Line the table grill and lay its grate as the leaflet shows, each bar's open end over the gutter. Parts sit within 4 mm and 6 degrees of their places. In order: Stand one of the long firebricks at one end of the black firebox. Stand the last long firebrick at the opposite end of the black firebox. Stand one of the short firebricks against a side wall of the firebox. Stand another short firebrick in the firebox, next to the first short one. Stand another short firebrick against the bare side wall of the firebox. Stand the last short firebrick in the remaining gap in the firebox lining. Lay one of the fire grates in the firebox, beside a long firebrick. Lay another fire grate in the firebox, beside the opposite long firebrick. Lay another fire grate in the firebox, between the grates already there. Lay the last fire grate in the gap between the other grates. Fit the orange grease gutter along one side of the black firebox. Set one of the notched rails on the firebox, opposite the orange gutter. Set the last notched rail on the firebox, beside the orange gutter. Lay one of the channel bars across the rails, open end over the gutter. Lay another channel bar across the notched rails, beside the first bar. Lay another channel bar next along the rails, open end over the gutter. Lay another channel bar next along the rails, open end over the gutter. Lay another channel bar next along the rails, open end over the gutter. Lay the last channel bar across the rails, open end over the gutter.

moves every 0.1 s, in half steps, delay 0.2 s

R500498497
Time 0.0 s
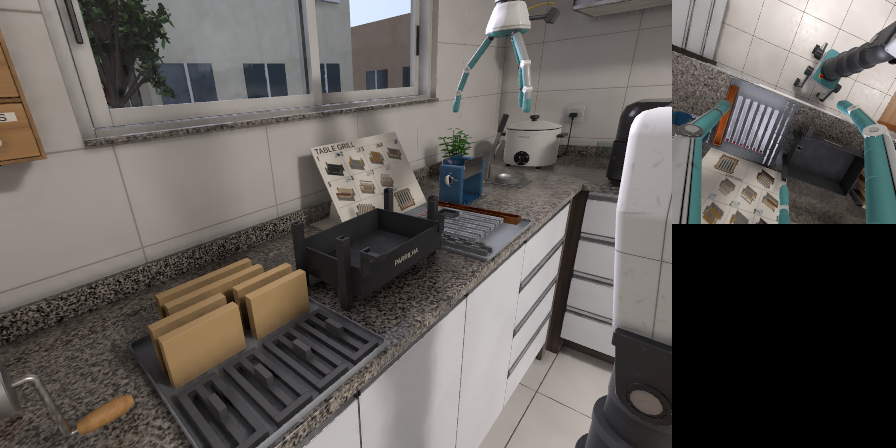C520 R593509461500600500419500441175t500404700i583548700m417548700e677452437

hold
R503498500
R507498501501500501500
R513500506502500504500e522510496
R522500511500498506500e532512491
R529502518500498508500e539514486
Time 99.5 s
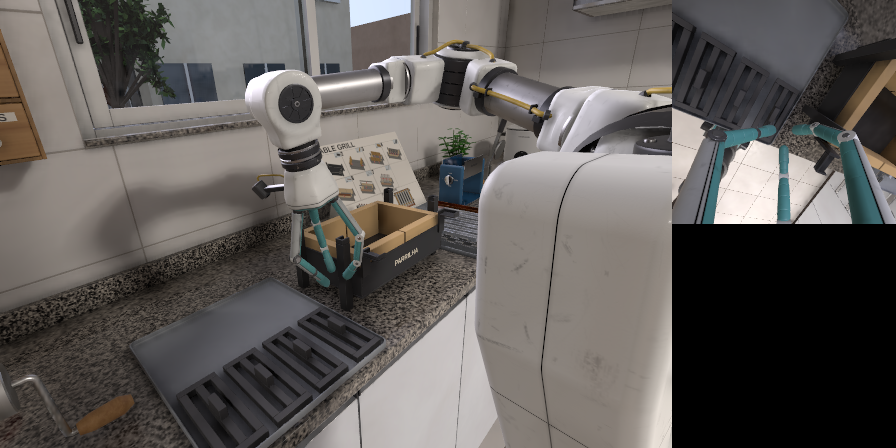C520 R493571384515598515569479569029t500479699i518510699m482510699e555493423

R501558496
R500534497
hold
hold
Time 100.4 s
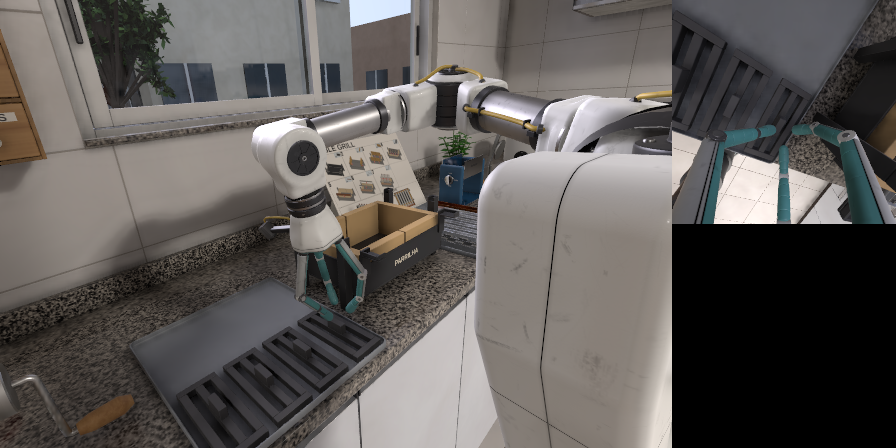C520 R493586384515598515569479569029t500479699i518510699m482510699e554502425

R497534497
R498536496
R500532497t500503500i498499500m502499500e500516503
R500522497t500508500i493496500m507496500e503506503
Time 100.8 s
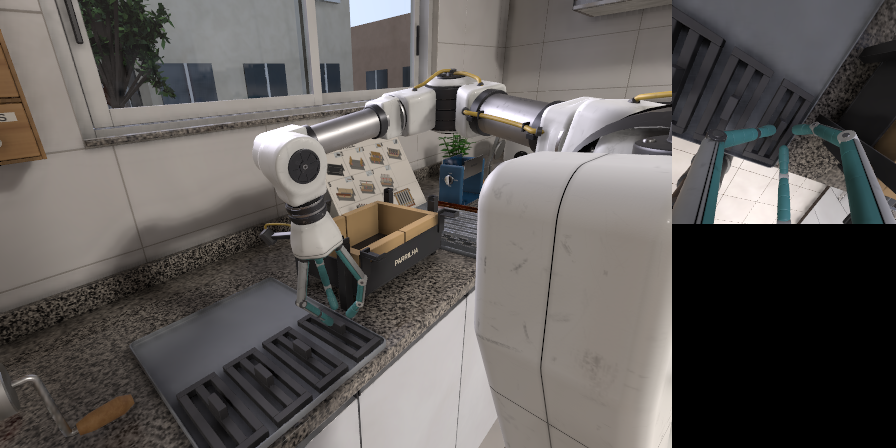C520 R493589384515598515568479570029t500479699i518510699m482510699e553504425

R500512497t500502499i497499499m503499499
Rt500507498i490495497m510495497
Rt500513495i484491493m516491493
Rt500518494i480488491m521488491
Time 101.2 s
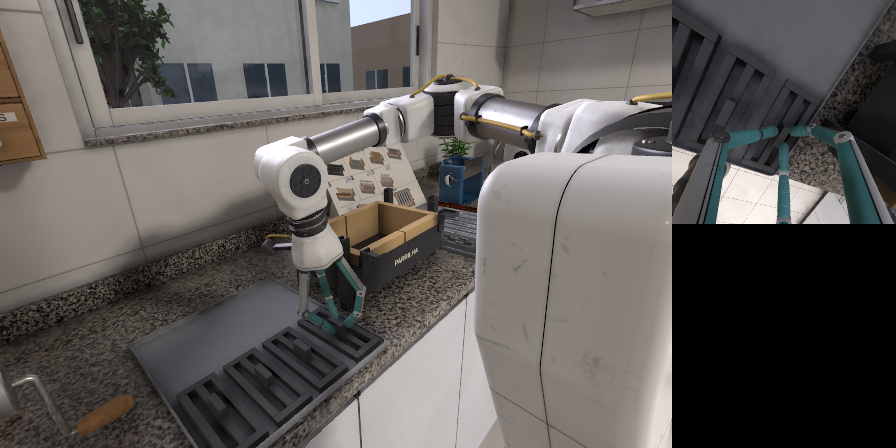C520 R493594384515598515568479570019t500483700i513508699m486508699e552506425

hold
Rt500518494i485488493m515488493
hold
R501496499t500518494
R501490499500500500500
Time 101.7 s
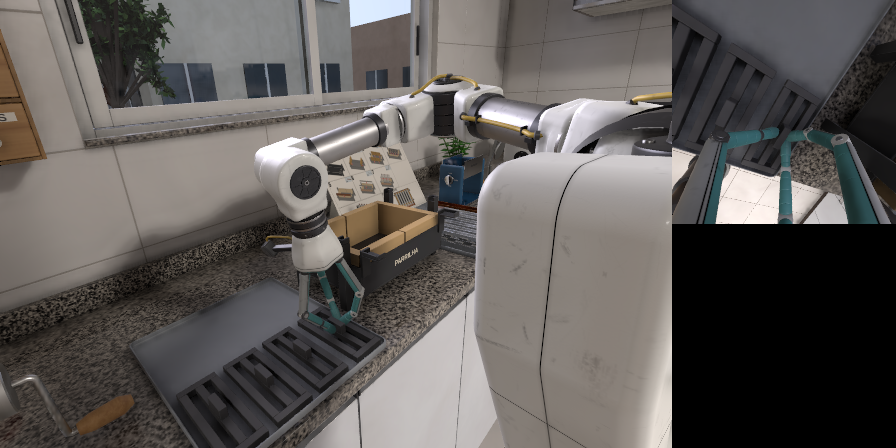C520 R493594384515598515569479570006t500485698i504506696m496506696e552506425

R500482497
R500476497
R498474496
hold
R498484496
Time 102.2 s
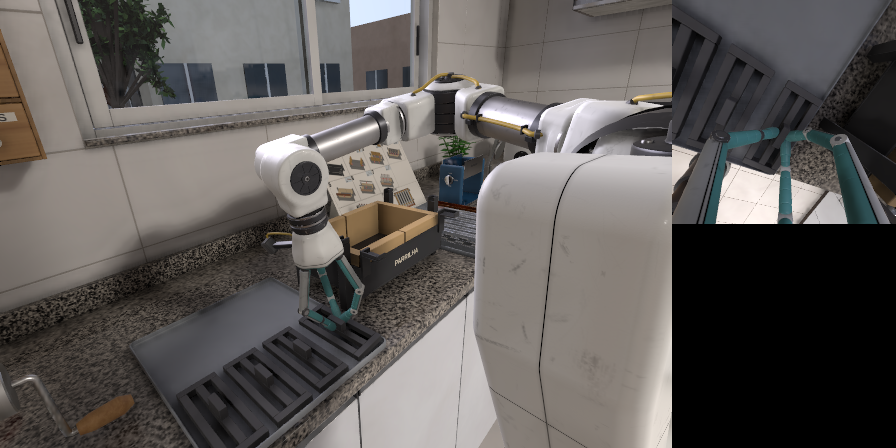C520 R493592384515598515569479570006t500486698i504505696m496505697e553505425

R500486497
hold
hold
hold
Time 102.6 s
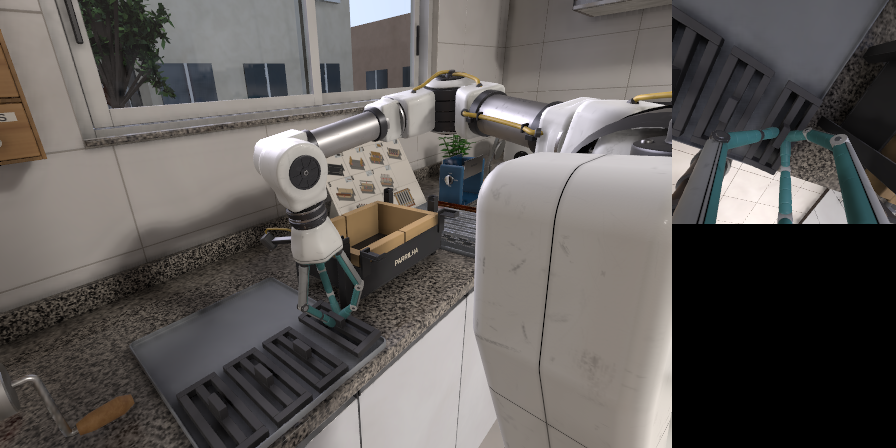C520 R493590384515598515569479570006t500486698i504505696m496505697e553504425

hold
R498482496
R498468496
R498440496
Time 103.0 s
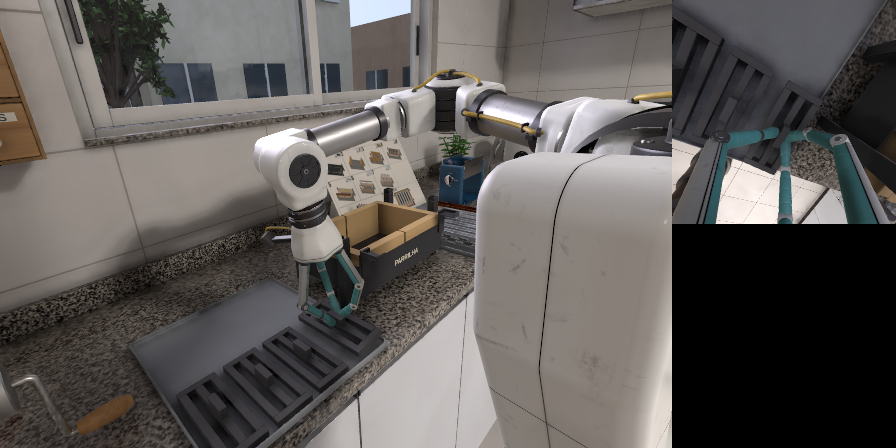C520 R493590384515598515569479570006t500486698i504505696m496505697e553504425

R500414497
R500382497
R501362499
R505348507
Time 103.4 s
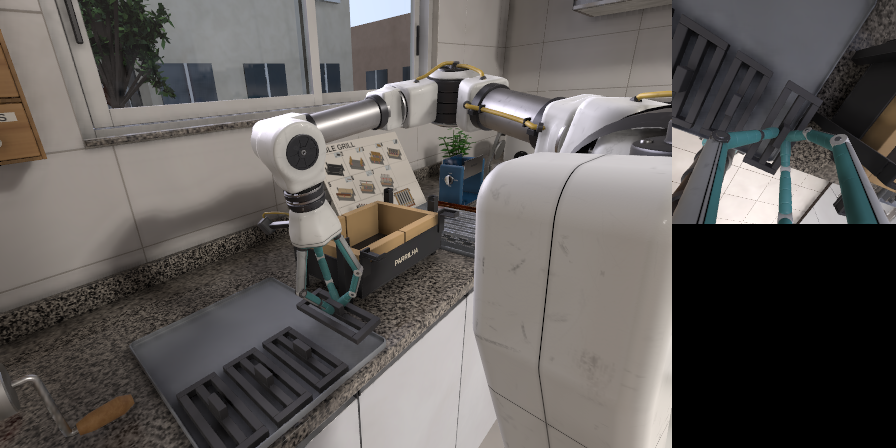C520 R493582384515598515568479570006t500486698i504505696m496505697e554500424

R512348519e543414485
R525358547e570410487
R538376571e589424493
R550406598500502500500e607438496
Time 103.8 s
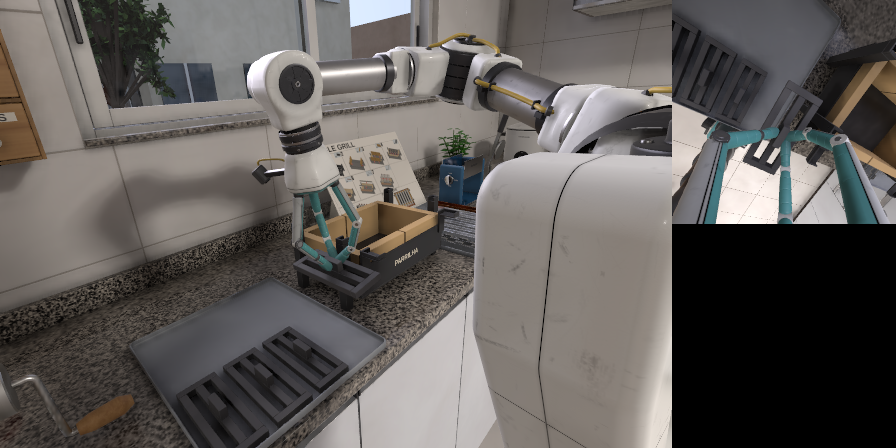C520 R494560386514598515569479570006t500485698i504505696m496505697e558490423

R559434617e612466503
R564462629e612490509
R566480633e606512513
R568492635e599522513
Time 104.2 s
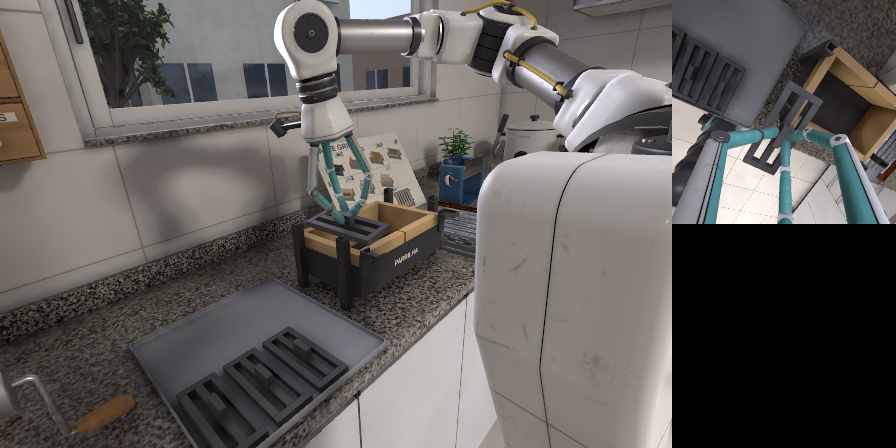C520 R503546404514598514569480569006t500485698i504505696m496505697e576479422

R568496635
R568498635
R568500635
R569502636
